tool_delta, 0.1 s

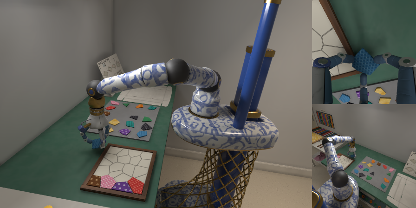R -209 550 789, 2 100 -1, -53 2 85, 50, tips 0 -34 136, 29 16 134, -29 16 133. Base. Camera 594, 3 40 92, 100 -9 0

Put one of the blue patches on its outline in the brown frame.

R514437506500500522485t500504499i493498497m507499498 B500500500
